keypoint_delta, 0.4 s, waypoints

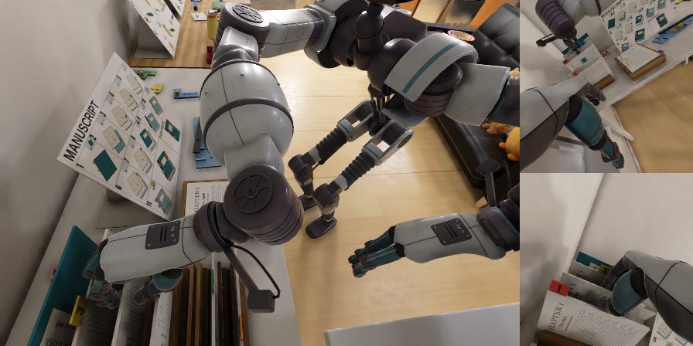R -161 407 92, -39 90 -19, -91 -41 -5, 15, tips 22 40 153, 30 76 155, 6 76 155. L 298 458 174, 0 100 0, 99 0 12, 119, tips 22 14 152, 30 -130 154, 6 -130 154. Base. Camera 614, 6 77 64, 100 -8 0

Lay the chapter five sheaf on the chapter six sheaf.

R500501500490496499509504500t500505500i500494500m500495500 L500500500500500500500500500 B500500500
